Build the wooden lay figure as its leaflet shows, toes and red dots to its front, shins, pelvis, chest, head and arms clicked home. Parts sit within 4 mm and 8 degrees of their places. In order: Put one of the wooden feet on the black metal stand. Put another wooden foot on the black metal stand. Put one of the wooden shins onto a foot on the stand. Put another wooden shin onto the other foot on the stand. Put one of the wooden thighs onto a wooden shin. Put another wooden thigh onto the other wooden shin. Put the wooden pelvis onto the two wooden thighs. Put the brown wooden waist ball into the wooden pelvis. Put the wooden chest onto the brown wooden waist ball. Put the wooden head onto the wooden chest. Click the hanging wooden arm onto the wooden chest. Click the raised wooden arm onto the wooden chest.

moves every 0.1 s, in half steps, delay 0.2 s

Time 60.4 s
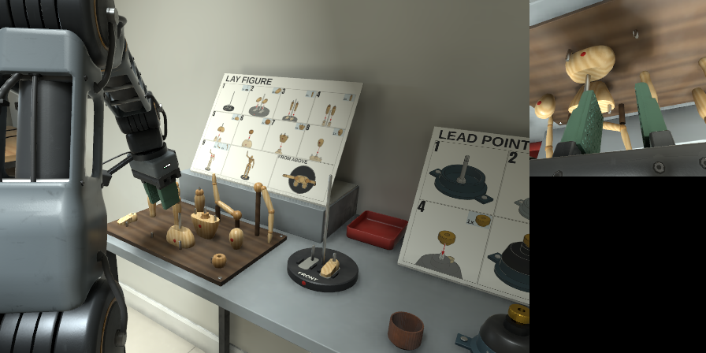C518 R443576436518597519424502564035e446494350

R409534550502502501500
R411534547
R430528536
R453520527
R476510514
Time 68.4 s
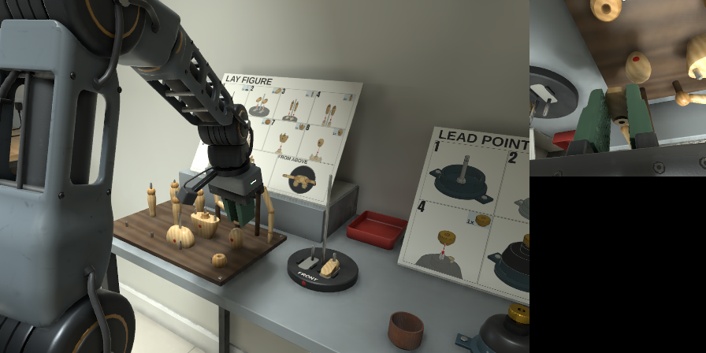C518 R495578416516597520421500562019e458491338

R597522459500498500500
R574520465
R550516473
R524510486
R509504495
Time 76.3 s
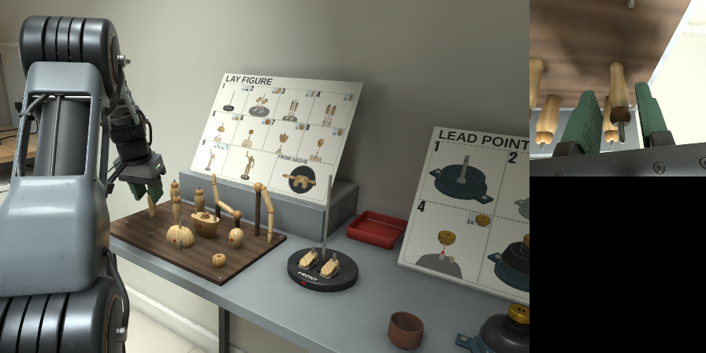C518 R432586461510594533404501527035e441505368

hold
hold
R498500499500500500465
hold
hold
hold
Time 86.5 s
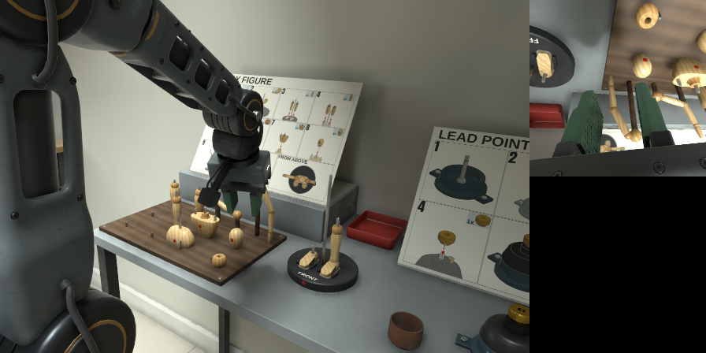C518 R487568411511594532404502527035e451488323

R410512561502528501500
R412512562502530501500
R412512565502532501500
R415512568500534500500
R421516570500534500500
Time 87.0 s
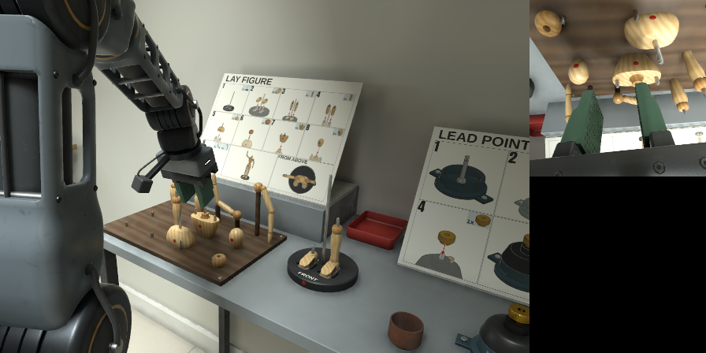C518 R463570427519594529414501551035e451490337

R429522569502532501500
R447528553502522501500
R468528533500512500500
R487518516
R496508505
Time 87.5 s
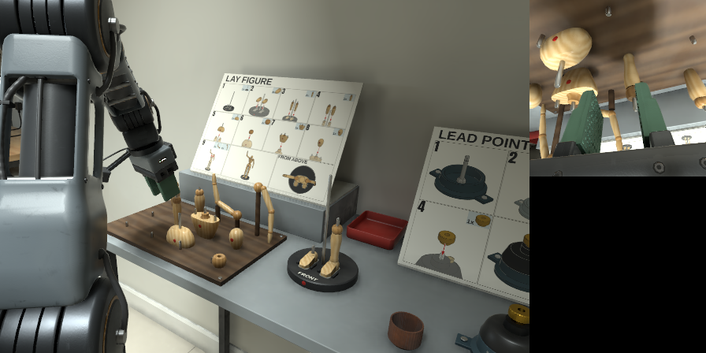C518 R446575443526594523430501571035e445496355

hold
hold
R504502508502506501500
R507504513502514501500
R515512520500524500500
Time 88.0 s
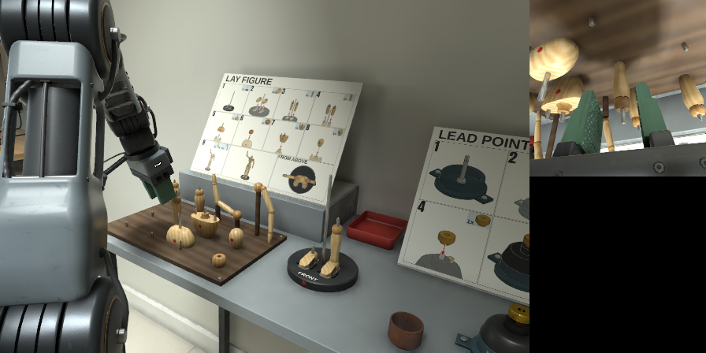C518 R445577444526594523431501572035e444497357

R519518521500528500500
R517532517500522500500
R511542509500512500500
R505538504
R502530501
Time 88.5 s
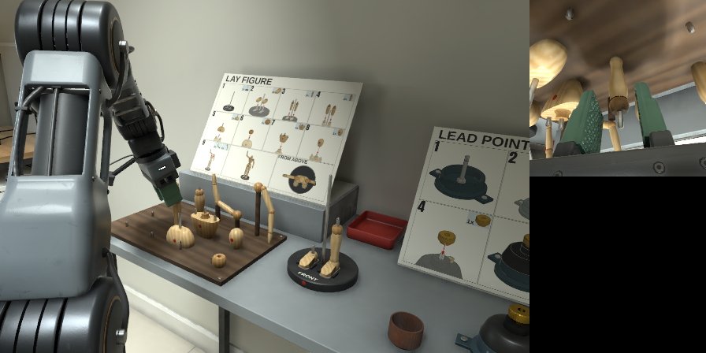C518 R448582449530594518446501584035e444501364

hold
R500506500
hold
R500500497500500500465
hold
R500500500
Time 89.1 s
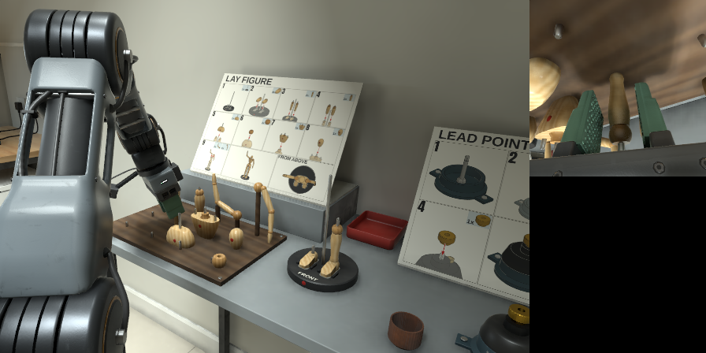C518 R449588449530594518447501585035e444502365

hold
hold
hold
hold
hold
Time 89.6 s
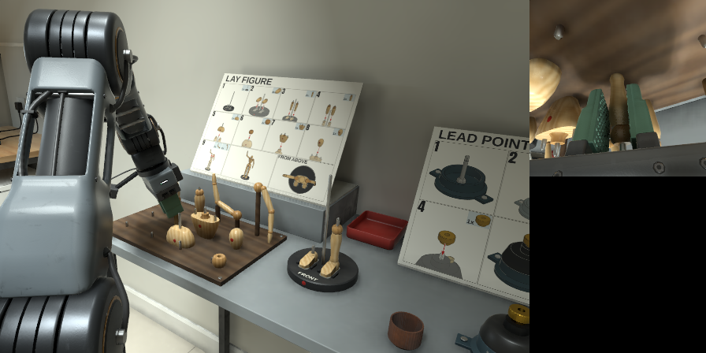C518 R449588449530594518447501585019e444502366

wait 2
R500480500
R503462500
R510448498
R524444496
R552444490500504500500
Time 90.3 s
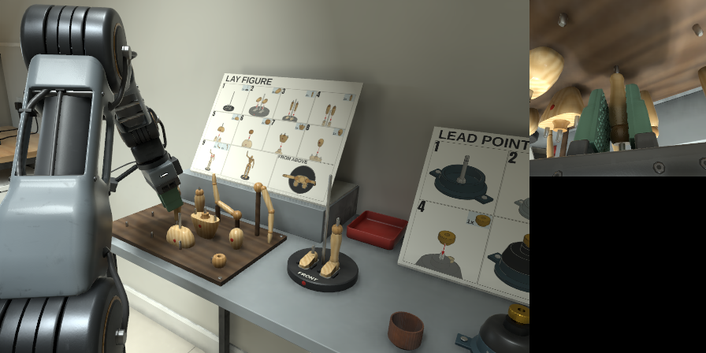C518 R449583449530594518447501585019e444501364

R578452483500506500500
R594464473500510500500
R596474464501514498500
R593488454500520497500
R591500447498522499500
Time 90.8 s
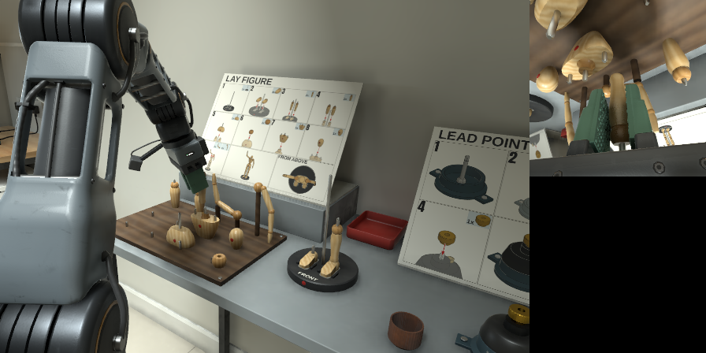C518 R469570443531594516453500588019e451496355

R590510442500524500500
R589514440500524500500
R586518441498522499500
R588518442498520499500
R589516443500518500500
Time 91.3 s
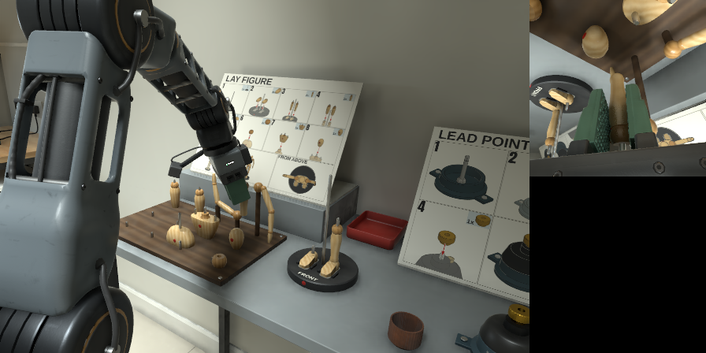C518 R490572429533594510470500595019e456493348

R589512446500516500500
R590510452500514497500
R589508459500510497500
R572506471500506500500
R551502482
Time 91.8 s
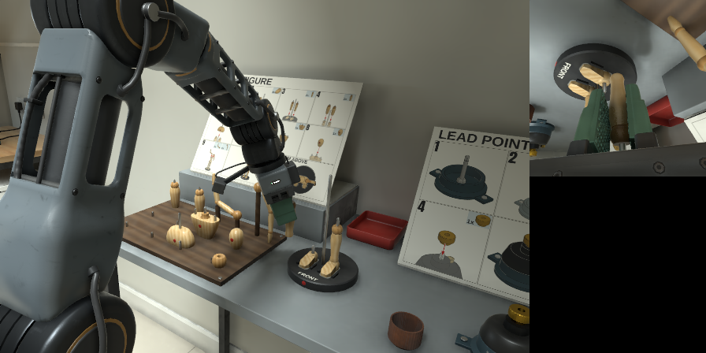C518 R516576414535594505485501599019e463493344

R525500494
R508500499
hold
hold
R500502500
R500506500
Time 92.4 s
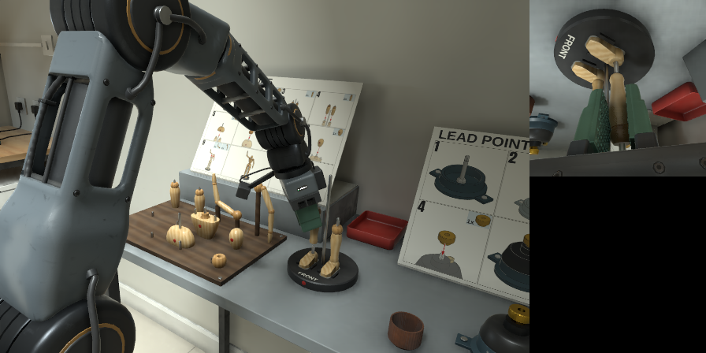C518 R523576411535594504486501599019e465493344

R500510500
R499512502
R499512502
R500512500
R500512500
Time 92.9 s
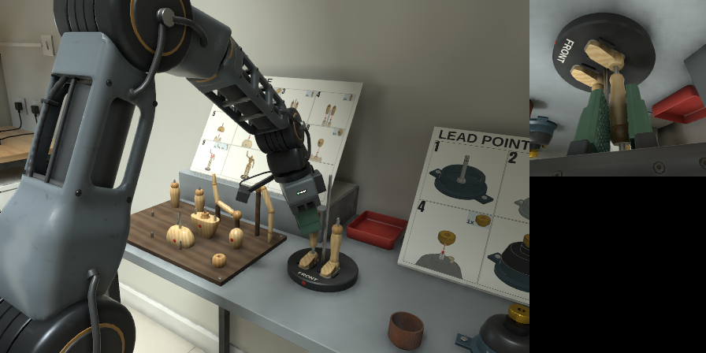C518 R523578411535594504486501599019e465494345

R499514502
R500512500
R500512500
R500510500
R500510500
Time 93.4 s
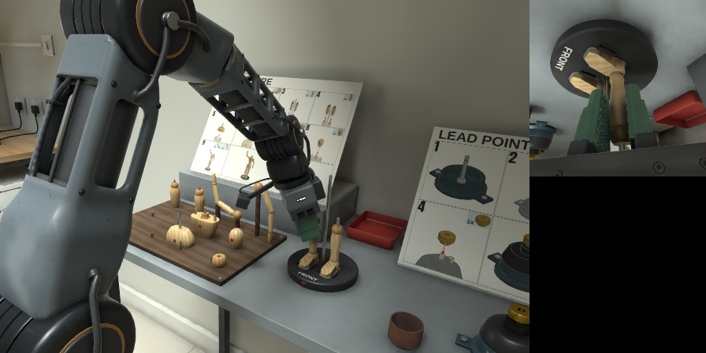C518 R523581411535594504486501599019e466494347

hold
R500500500
hold
hold
hold
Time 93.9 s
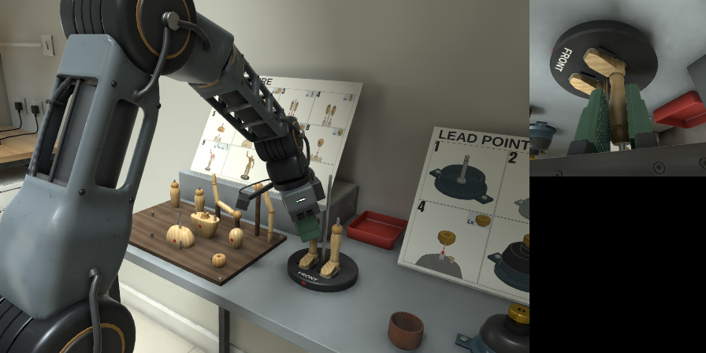C518 R523581411535594504486501599019e466494347

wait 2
R499506502
R499510502
R499514502
R500518500
R500522500
R499522502
